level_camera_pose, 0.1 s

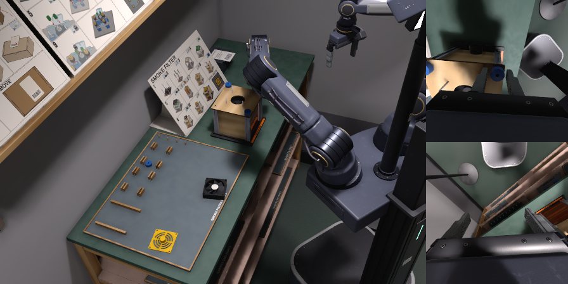R 427 1018 1468, 0 100 0, -86 0 -52, 110. L 115 1172 1495, 1 100 -1, 92 -1 -40, 36. Base. Camera 1345, -5 70 71, 100 7 0
R607754617500600500414500448110 L529793624501600499592499460036 B500500500

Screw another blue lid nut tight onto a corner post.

L529793624501600499592499460002
